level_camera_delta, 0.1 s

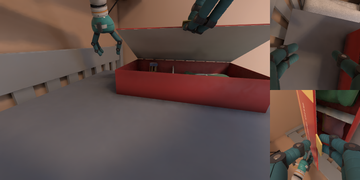R 141 -48 328, -18 61 77, -20 74 -64, 16, tips 0 -17 146, 12 16 147, -12 16 147. L -119 40 573, 6 90 43, 99 0 -14, 65, tips 0 42 146, 12 -40 147, -12 -40 147. Base. Head 8 22. Camera 966, 0 37 93, 100 0 0

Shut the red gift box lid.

R497522491500500500501t500499500i500501500m500500500 L500500500500500500501t500500500i500500500m500500500
